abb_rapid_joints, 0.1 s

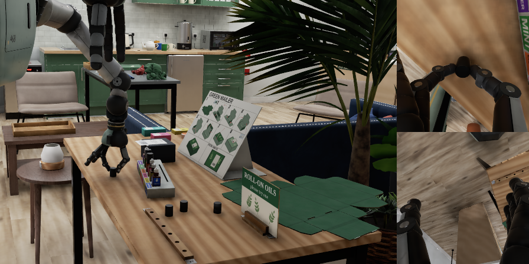R joints 164 55 -134 131 -84 42 63, 366 -302 499, 0 0 -100, 0 100 0, 126, tips 0 -75 145, 23 74 147, 0 74 147, -23 74 147. L joints 64 85 -112 100 -47 -11 -98, 281 536 37, -7 3 -100, 94 -35 -8, 17, tips 0 18 144, 23 -93 137, 0 -17 146, -23 -94 136. Torso joints 854. Base. Camera 487 -1164 566, 5 97 -22, 100 -5 3
T_ROB_R: MoveAbsJ [164.2,55.0,-134.0,131.3,-83.8,41.6,62.7], vmax, fine, tool0;
T_ROB_R: g_MoveTo 126.1;
T_ROB_R: Set_thumb [0.0,-75.3,145.1];
T_ROB_R: Set_index [23.0,73.7,146.7];
T_ROB_R: Set_middle [0.0,73.7,146.7];
T_ROB_R: Set_ring [-23.0,73.7,146.7];
T_ROB_L: MoveAbsJ [64.5,85.4,-112.2,100.4,-47.3,-10.9,-98.3], vmax, fine, tool0;
T_ROB_L: g_MoveTo 17.2;
T_ROB_L: Set_thumb [0.0,18.2,144.3];
T_ROB_L: Set_index [23.0,-93.1,137.2];
T_ROB_L: Set_middle [0.0,-16.7,145.8];
T_ROB_L: Set_ring [-23.0,-93.6,136.4];
Set_torso [853.8];
Set_base [0.0,0.0,0.0];

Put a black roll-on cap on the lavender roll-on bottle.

T_ROB_R: Set_index [23.0,73.6,146.8];
T_ROB_R: Set_middle [0.0,73.6,146.8];
T_ROB_R: Set_ring [-23.0,73.6,146.8];
T_ROB_L: MoveAbsJ [66.3,87.1,-110.0,101.1,-51.4,-9.6,-94.4], vmax, fine, tool0;
T_ROB_L: g_MoveTo 2.7;
T_ROB_L: Set_thumb [0.0,3.3,138.0];
T_ROB_L: Set_index [23.0,-89.2,139.5];
T_ROB_L: Set_middle [0.0,8.2,134.9];
T_ROB_L: Set_ring [-23.0,-86.6,140.4];
Set_base [0.1,0.1,0.0];
